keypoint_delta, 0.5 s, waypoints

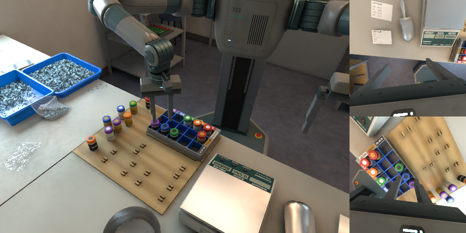R -47 582 643, 0 100 -1, -99 0 -16, 45. L 420 452 434, 0 100 0, -93 0 36, 128. Base. Camera 689, 0 67 75, 100 0 0

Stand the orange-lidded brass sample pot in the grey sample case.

R389470552501500494499500509 L499499501 B500500500
